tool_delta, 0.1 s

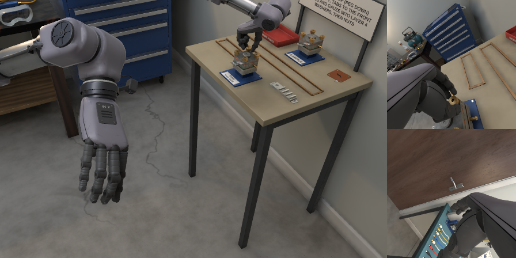R -158 506 438, -36 87 -35, 56 -10 -82, 96, tips 15 -12 123, 26 105 124, 5 106 125, -16 106 122, -40 102 103. L 233 693 1265, 0 100 0, 70 0 -71, 20, tips 15 -30 124, 22 -64 126, 5 -64 126, -11 -40 66, -27 -37 59. Base. Camera 797, 2 66 75, 100 -3 0

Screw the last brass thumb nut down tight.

R500500500t500500500 L499500500500500502499t500498500i500502500m500502500r500500499l500500500
